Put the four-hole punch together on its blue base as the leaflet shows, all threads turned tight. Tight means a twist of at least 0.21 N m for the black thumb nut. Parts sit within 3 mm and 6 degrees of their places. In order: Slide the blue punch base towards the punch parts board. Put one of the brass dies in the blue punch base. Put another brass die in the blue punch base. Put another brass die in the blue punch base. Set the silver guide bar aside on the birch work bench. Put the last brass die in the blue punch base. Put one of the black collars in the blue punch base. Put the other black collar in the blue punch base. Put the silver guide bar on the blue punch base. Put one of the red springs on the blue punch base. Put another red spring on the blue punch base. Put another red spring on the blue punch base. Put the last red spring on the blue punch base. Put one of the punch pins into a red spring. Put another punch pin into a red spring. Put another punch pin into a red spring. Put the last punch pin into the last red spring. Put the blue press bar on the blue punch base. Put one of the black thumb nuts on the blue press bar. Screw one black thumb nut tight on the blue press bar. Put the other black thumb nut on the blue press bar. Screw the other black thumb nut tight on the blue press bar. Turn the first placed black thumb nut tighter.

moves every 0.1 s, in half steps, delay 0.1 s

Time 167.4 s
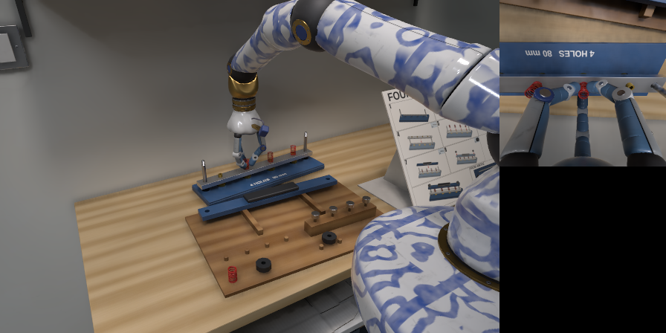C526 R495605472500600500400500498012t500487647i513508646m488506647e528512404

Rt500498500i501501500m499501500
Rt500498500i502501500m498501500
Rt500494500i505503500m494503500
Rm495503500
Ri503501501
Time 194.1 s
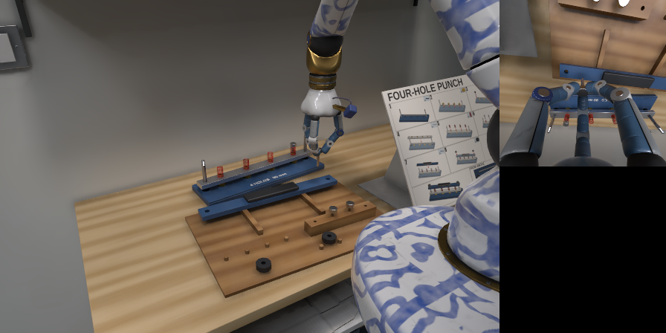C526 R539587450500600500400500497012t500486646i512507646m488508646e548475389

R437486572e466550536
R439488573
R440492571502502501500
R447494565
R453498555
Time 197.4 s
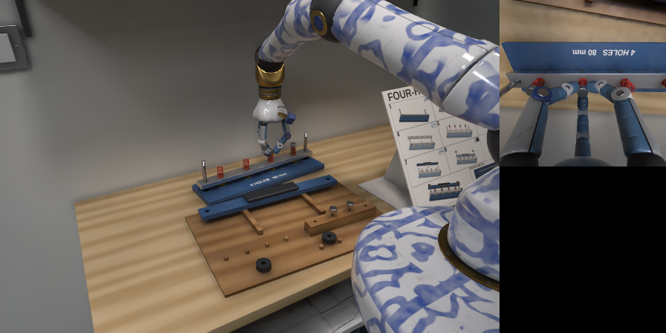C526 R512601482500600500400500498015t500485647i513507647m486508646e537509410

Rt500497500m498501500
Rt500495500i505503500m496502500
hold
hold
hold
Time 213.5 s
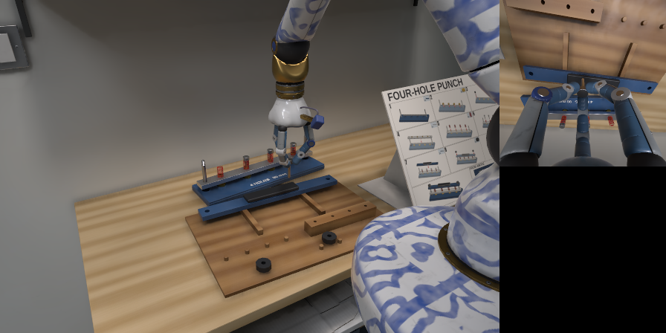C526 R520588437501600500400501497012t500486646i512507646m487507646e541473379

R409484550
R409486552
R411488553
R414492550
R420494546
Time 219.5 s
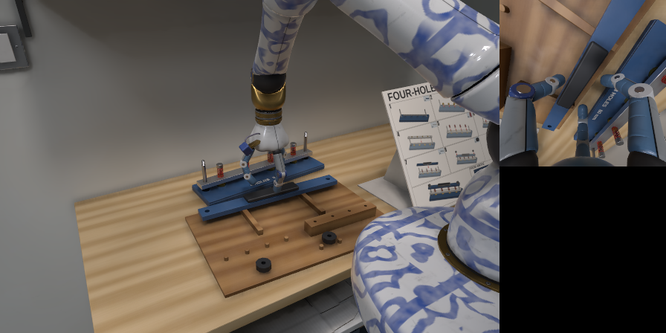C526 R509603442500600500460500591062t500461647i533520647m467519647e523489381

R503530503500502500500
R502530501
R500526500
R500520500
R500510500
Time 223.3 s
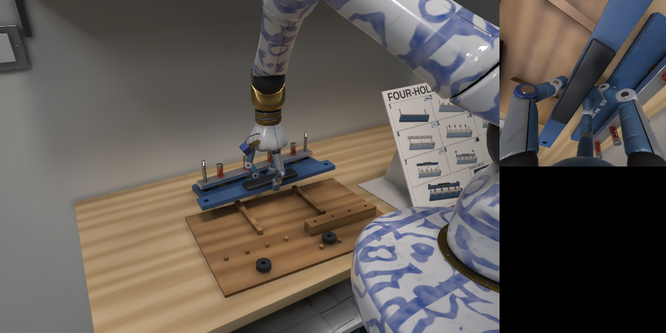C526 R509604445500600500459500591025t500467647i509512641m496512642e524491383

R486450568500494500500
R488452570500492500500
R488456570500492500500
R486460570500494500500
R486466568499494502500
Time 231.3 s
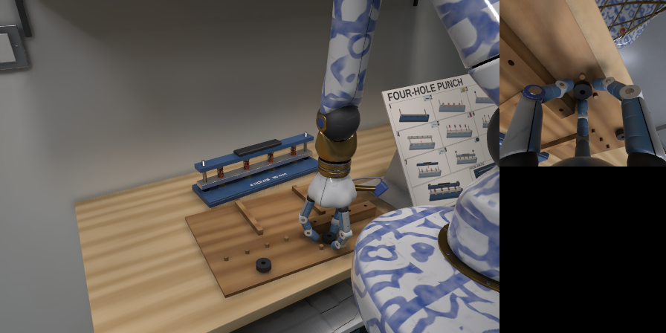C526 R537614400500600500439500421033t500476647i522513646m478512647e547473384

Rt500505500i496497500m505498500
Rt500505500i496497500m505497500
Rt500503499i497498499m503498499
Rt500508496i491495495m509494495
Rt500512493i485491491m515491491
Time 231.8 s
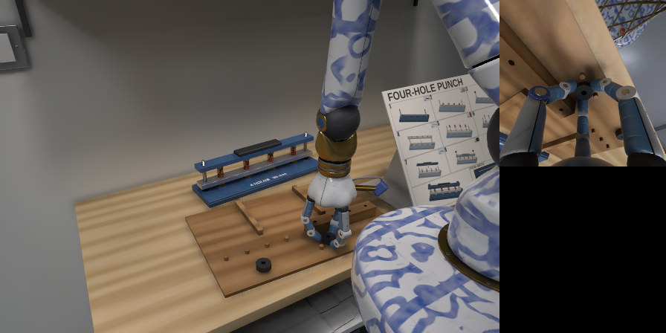C526 R537614400500600500439500421025t500480647i519511647m483510647e547473384

Rt500513493i483490490m516491490
Rt500511495i487492493m513493493
Rt500508497i489493495m511495495
hold
hold
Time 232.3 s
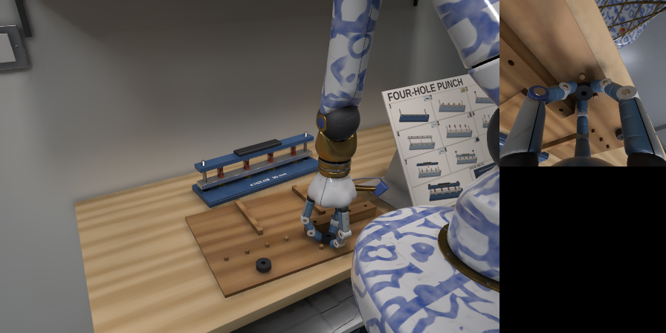C526 R537614400500600500439500421023t500481646i518511646m483509646e547473384

R500488500t500509496
R500474500500502500500
R493460506500508500500
R484452513500516500500
R469448524500524500500m512495494e499478452
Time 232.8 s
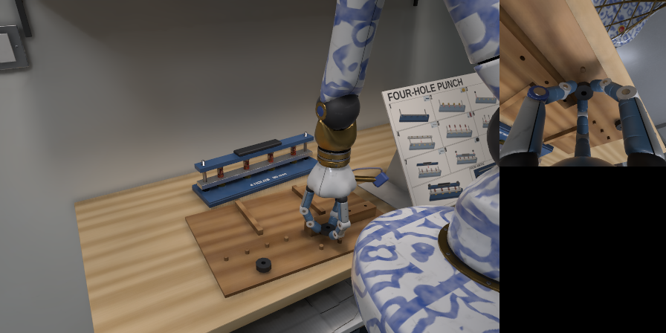C526 R537609401500600500437500422023t500481646i518511646m483509646e548469380

R453448538500530500500t500511495i487492493m514494493e490488460
R441450548498534499500t500512494i485491492m515493492e480498473
R433454556500536500500i484490491m516493492e476506484
R428458558500538500500e471512493
R428462558499538502500e466518500
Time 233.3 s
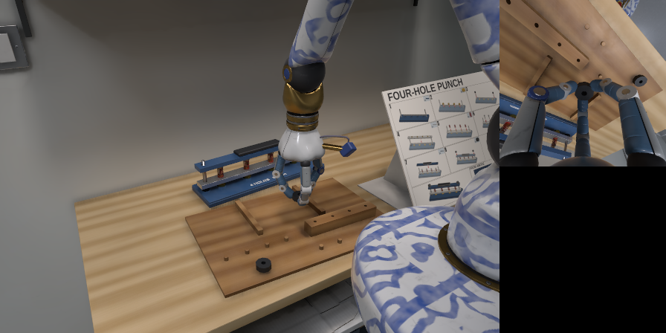C526 R522595413500600500416500446023t500482646i518511646m484509646e546467371

R427466560499538502500e463522507
R427468560500536500500
R427472560502536501500
R425474561502538501500
R424476563501538503500
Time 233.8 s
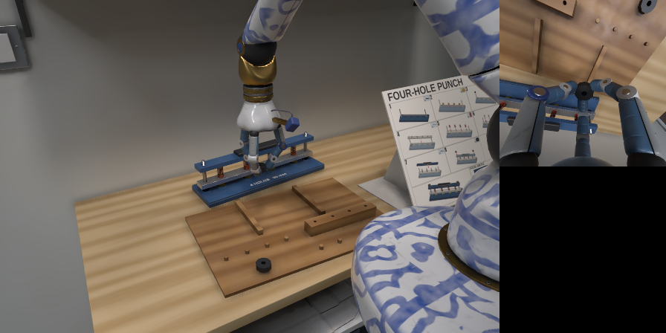C526 R501586429501600500402501480023t500482646i518511646m484509646e535473373

R424478563501536503500
R425480561501536503500
R425484561499538502500
R427490560499536502500
R432496557502532501500
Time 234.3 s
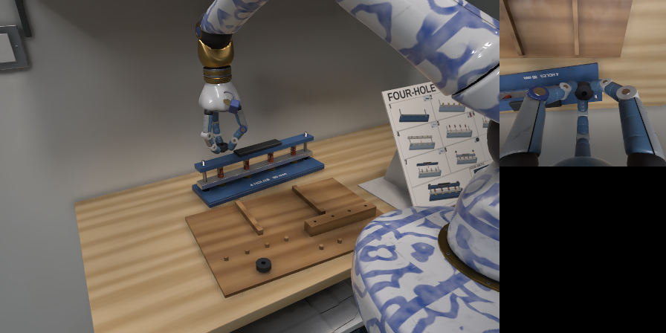C526 R481580445501600499401501515023t500482646i518511646m484509646e524489381

R441504548501528503500
R453514538501524503500
R472524523501516503500
R489528513501508503500
R497518503
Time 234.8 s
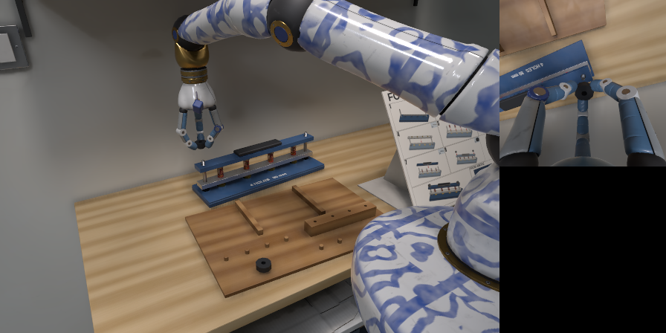C526 R468582455501600499406501535023t500482646i518511646m484509646e518509393

R499504502
hold
hold
R504510501
R506520500
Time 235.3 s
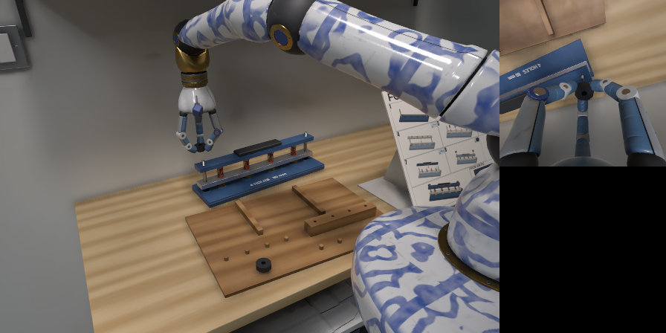C526 R468585456500600500407500536023t500482646i518511646m484509646e518511393

R504522500
R500520500
R500520500e493510495
R502518501
R500512500
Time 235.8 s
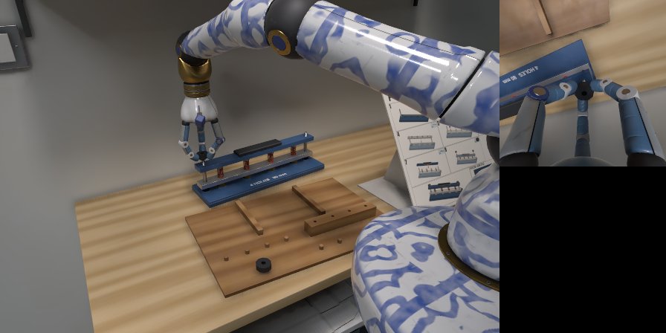C526 R469591456500600500407500536023t500482646i518511646m484509646e517512393

R500510500
R500512500
R498512499
Rt500511496m516494492
R500512500
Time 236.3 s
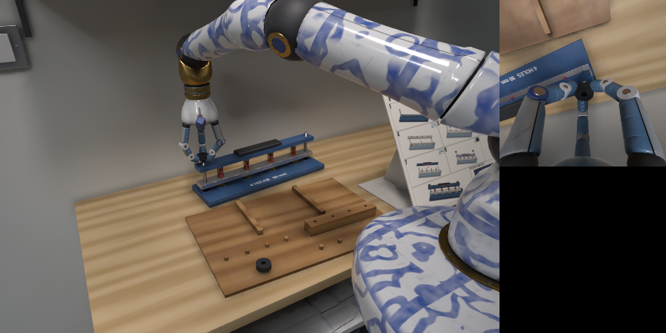C526 R469592456500600500407500536022t500482645i518511645m484509646e517513393

hold
hold
R498500499
R498490499
R500480500
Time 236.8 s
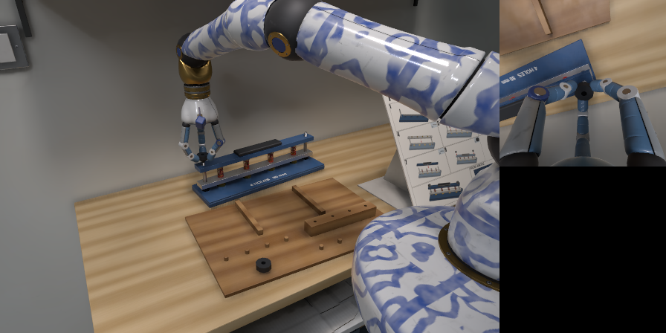C526 R469591456500600500407500536023t500482646i518510645m484510646e517513393

R501472498
R501472498
R500474500
Ri483491492
R500494500
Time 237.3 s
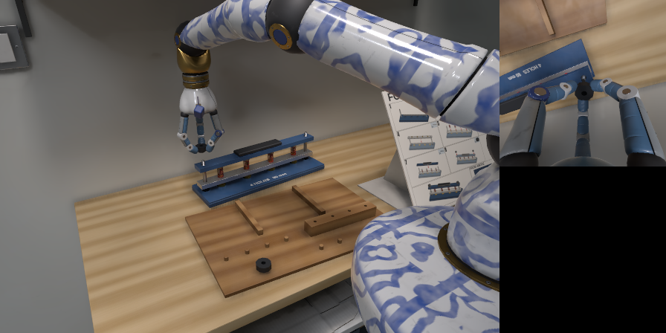C526 R469585456500600500407500536023t500482646i519510646m484510646e518510392

R500498500
hold
R500500500
R500510500
R501522498
R501524498
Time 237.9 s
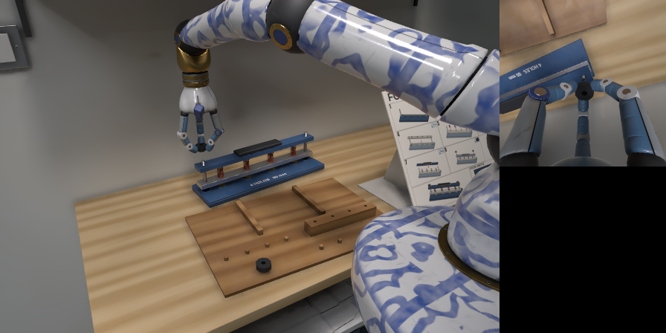C526 R469585456500600500407500536023t500482646i519511646m484510646e518510393

R500522500
R500520500
R500518500
R500512500t501511495i482491491
R500510500
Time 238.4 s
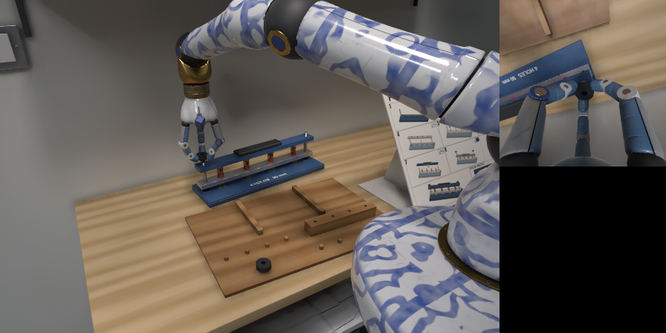C526 R469591456500600500407500536023t500482646i519511646m484510646e517512393

R500512500
hold
R500502500
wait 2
Rt501513494i480490489m517492492
R497500501500508500500t501513494i479489489m517492491
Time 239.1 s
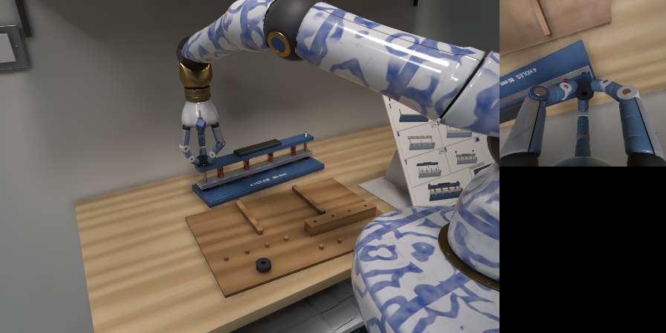C526 R469593455500600500407500536023t500482646i519511646m484510646e517513393

R497500501500542500500t501513494
R499502502500578500500t501513493
R499502502500596500500
R499502502500598500500e490510487
R499502502500600500500
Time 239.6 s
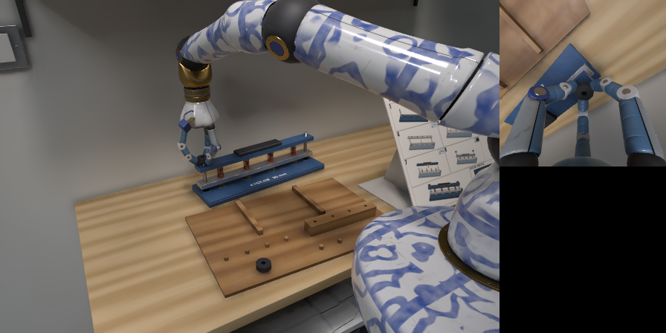C526 R469593455500600500434501576023t500482646i519510646m485510646e516514392

R499500502500600500500t501514494i480491490
R499502502499600502500
R499502504502600501500t501514494i479491489m517493492
R500502504500600500500
R500502504500600500500
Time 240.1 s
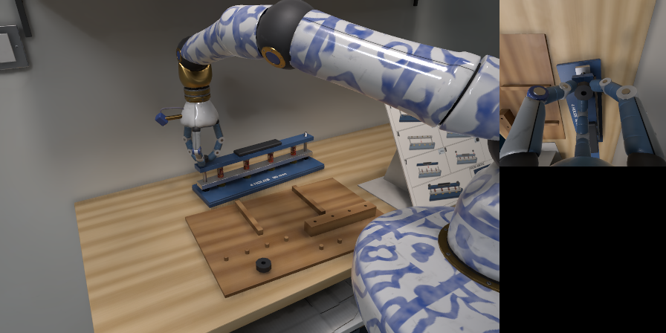C526 R469593455500600499512501599023t500481646i518510646m484509646e514515390

R500502504500600500500
R501502503500600500500e490512492
R503502503500600500500
R503502503500594500500t501511495i485492492m514495494
R503502503500560500500t500504499i495497498m505498499
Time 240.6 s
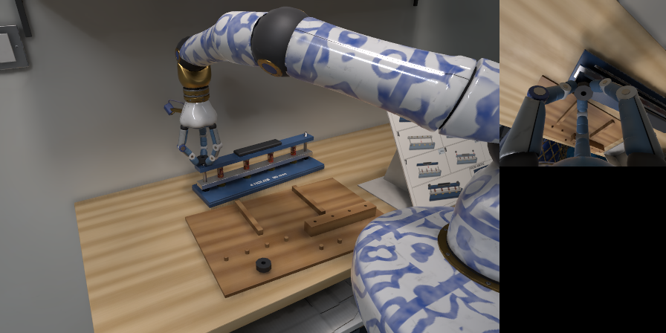C526 R468593455500600499587500550023t500481646i517510646m484509646e512518388

Rt500499500i500501500m499500500
Rt500499500i501501500m499501500
Rt500499500i501501500m499501500
R503502503t500499500i502502500m499502500
Rt500495499i505503500m495504499
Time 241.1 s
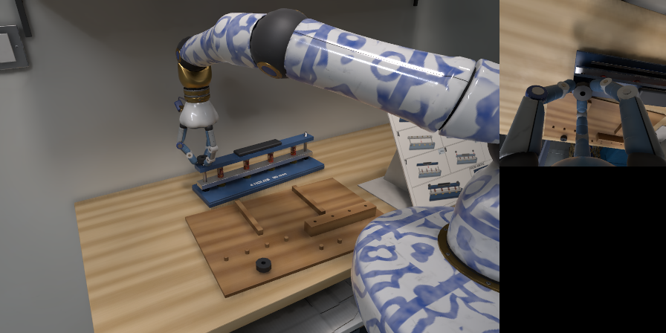C526 R468593455500600500599500517027t500478647i519511646m481509646e512518388

Rt500490499i508504500m491507499
Rt500490499i506503500m492505500
Rt500495500i504502501m495503501
Rm499501501
hold
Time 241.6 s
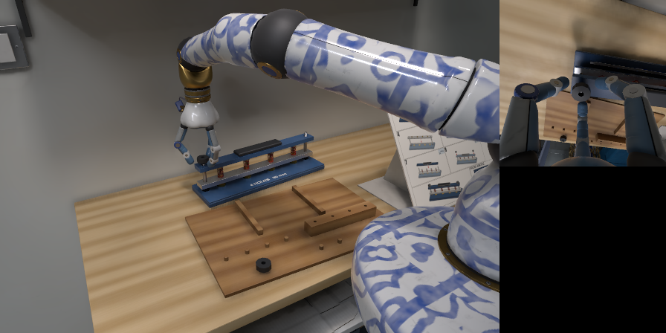C526 R469593456500600500599500517047t500468646i527516647m473515647e512518388

Rt500501500
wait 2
R498496499
R498494499500494500500
R498494499500458500500
R500498500501420498500
R502500501503402499500
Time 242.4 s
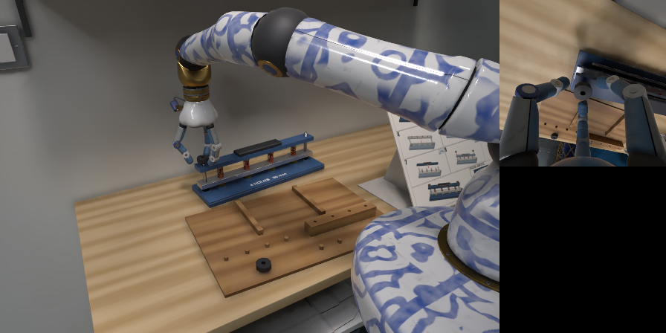C526 R468592456500600500593500538046t500469646i527516647m473515647e512518389

R500500500500398500500
R500498500500398500500
R500498500500398500500e504496501
R501500498500398500500
R500500500500398500500
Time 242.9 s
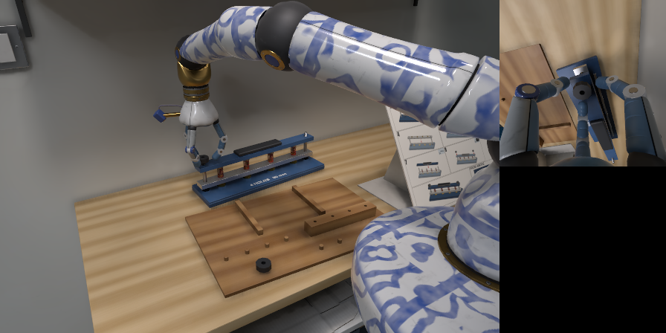C526 R468592455500600500522500598046t500469646i527516647m473515647e514516390

R502498501500400500500
R500498500500400500500
R500500500500400500500
R500500500500398500500
R500500500502398501500
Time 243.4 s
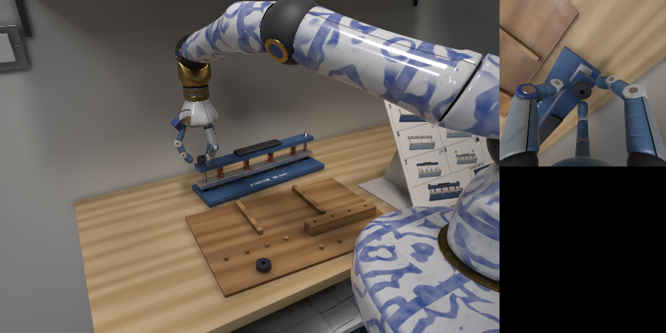C526 R468592455500600500433500574046t500469646i527516647m473515647e516514392

R500498500502400501500e504494501
R500498500500400500500
R500498500501398498500
R500500500501398498500
R501500498500400500500
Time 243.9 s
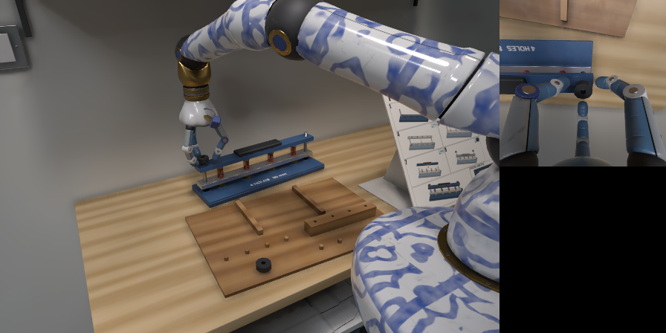C526 R468592456500600500401500487046t500469646i527516647m473515647e518513394

R501500498500400500500
R502498501502398501500
R502500501502398501500
R500500500500400500500e504500506
R500498500500398500500
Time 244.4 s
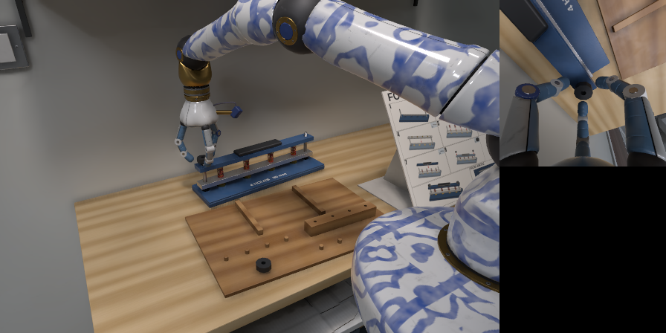C526 R468593455500600500453500412046t500469646i527516647m473515647e521511396

R500498500502398501500
R500500500502398501500
R500500500503406499500
R500500500501442498500
R500498500500480500500
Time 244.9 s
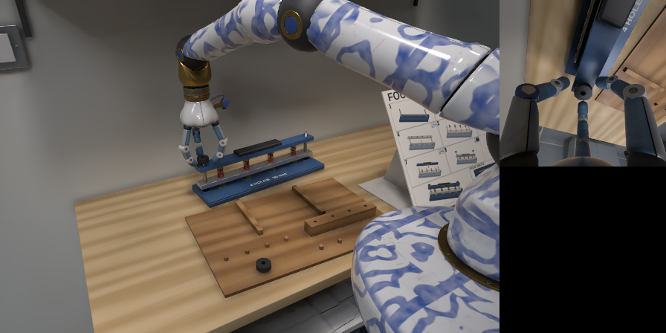C526 R468593455500600500540500408046t500469646i527516647m473515647e523510398

hold
hold
R501502498500500500500
Rt500502501i497498500m503498500
Rt500508501i492495500m507496500
